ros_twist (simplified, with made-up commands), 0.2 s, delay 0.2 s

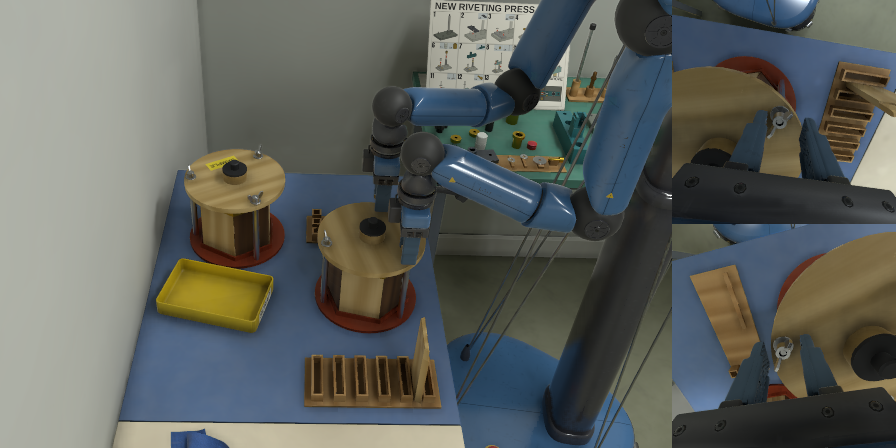R 442 47 193, 0 0 -100, -10 99 0, 36. L 381 202 198, 0 0 -100, -10 99 0, 37. Base. Camera 448 1275 1149, 5 -76 -64, -99 -11 5

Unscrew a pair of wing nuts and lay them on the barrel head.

right_twist: {linear: {x: 0.000, y: 0.000, z: 0.000}, angular: {x: 0.00, y: 0.00, z: 0.00}}
right_gripper: {position: 0.000}
left_twist: {linear: {x: 0.000, y: 0.000, z: 0.000}, angular: {x: 0.00, y: 0.00, z: 0.00}}
left_gripper: {position: 0.037}
cmd_vel: {linear: {x: 0.000, y: 0.000}, angular: {z: 0.00}}
